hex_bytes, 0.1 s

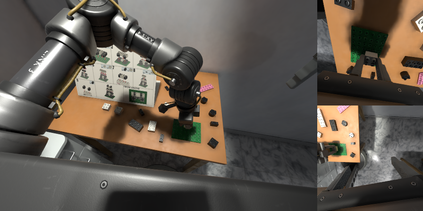R 381 216 213, 0 100 0, 100 0 8, 110. L 126 485 234, 23 97 -4, 19 0 98, 30. Camera 539, 0 83 55, 100 0 0

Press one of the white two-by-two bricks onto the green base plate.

800800800800800800000800800800800800800FF2
